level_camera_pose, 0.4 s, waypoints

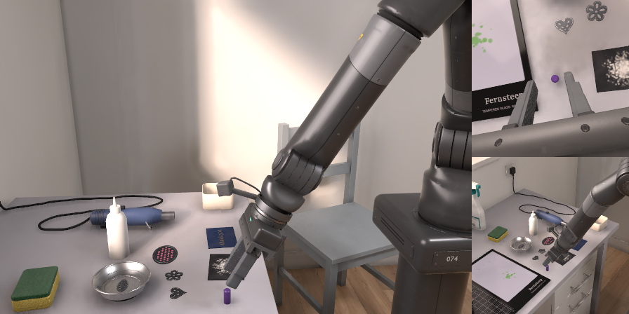R -6 422 647, -50 87 -5, -11 0 99, 40. Camera 1228, 0 30 95, 100 0 0
R498605412450587495489500599040

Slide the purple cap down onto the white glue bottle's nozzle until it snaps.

R497612413450587495489500599030
